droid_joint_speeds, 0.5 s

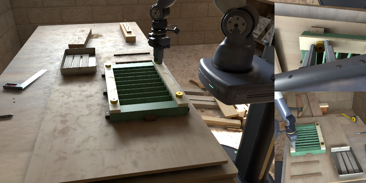R joints 41 36 114 0 30 116, 311 -215 94, 0 0 -100, -39 92 0, 23. Torso joints 519. Base. Camera 564 835 520, -13 -87 -48, -99 15 0

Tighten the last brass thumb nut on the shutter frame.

[0.00, 0.00, 0.00, 0.00, -0.01, 1.69, 1.00, 0.000, 0.000, 0.000, 0.000]
